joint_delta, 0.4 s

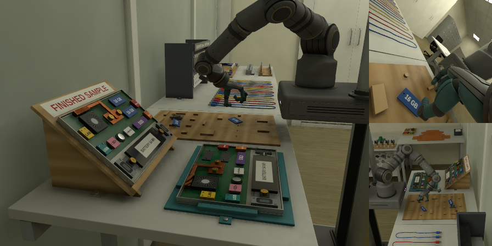R joints -57 61 -54 107 25 80 135, 330 -3 833, -15 -8 -98, -84 -52 18, 22, tips 14 15 90, 14 63 91, 5 37 62. Torso joints 558. Base. Camera 254 1166 1124, 22 -93 -30, -97 -23 -1

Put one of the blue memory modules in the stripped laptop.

R533559545463535471512501t500499500i500500500m500500500 B500500500
